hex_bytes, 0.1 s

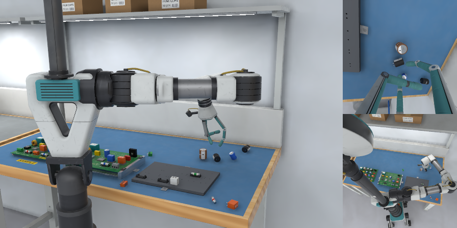R 182 517 1454, 20 96 17, 66 -27 70, 59, tips 0 53 154, 23 13 200, -23 13 200. Base. Camera 599, -1 25 97, 100 2 0

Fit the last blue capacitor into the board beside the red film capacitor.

77F87284A7D981082DAA9800800800800800800800800800800800800
